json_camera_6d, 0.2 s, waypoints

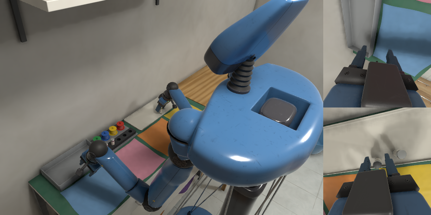R -11 5 1769, -36 58 73, 61 -44 65, 44. L -353 288 1207, -42 53 74, 67 73 -14, 60. Base. Camera 1113, 7 -80 -60
{"right": {"position": [-0.011, 0.005, 1.769], "rotation": [-0.704, -0.682, 0.198, 0.613, -0.443, 0.654], "gripper": 0.044}, "left": {"position": [-0.353, 0.288, 1.207], "rotation": [0.616, -0.438, 0.655, 0.669, 0.730, -0.142], "gripper": 0.060}, "base": [0.000, 0.000, 0.000]}

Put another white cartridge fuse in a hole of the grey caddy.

{"right": {"position": [-0.011, 0.006, 1.770], "rotation": [-0.707, -0.681, 0.194, 0.610, -0.446, 0.655], "gripper": 0.037}, "left": {"position": [-0.353, 0.288, 1.207], "rotation": [0.616, -0.438, 0.655, 0.669, 0.730, -0.142], "gripper": 0.060}, "base": [0.000, 0.000, 0.000]}
